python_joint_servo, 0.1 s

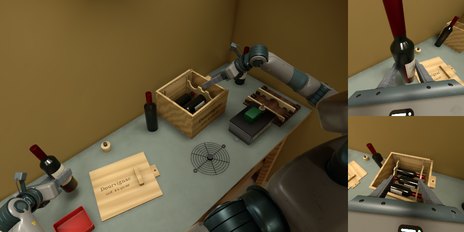R joints 58 35 -44 109 -122 77 29, 717 -117 237, 54 46 -71, 50 -85 -16, 86. L joints 5 52 29 90 -95 78 -26, 592 608 157, 70 -40 -59, -32 -91 25, 58. Torso joints 774. Base. Camera -33 425 989, 61 -29 -73, -45 -90 -2
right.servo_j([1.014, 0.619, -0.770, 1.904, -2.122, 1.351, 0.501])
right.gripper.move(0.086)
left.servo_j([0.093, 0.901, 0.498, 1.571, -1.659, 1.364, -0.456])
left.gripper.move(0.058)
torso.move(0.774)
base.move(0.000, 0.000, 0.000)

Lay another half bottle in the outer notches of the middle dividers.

right.servo_j([0.860, 0.768, -0.653, 1.915, -2.051, 1.111, 0.338])
left.servo_j([0.093, 0.967, 0.479, 1.685, -1.583, 1.478, -0.151])
left.gripper.move(0.048)
